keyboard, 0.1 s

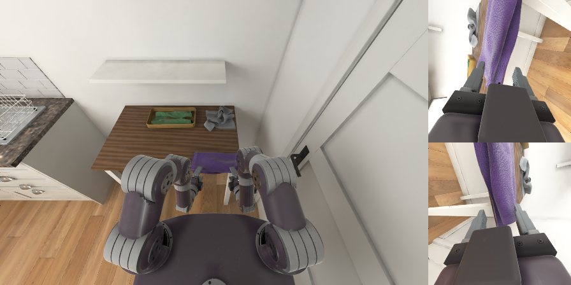R 105 834 417, -21 37 90, 0 -93 38, 63. L -83 832 416, 26 38 89, 0 92 -39, 63. Base. Head 0 52. Camera 845, 0 79 61, 100 0 0

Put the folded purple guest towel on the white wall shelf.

R> w6 L> d1 f1 w6
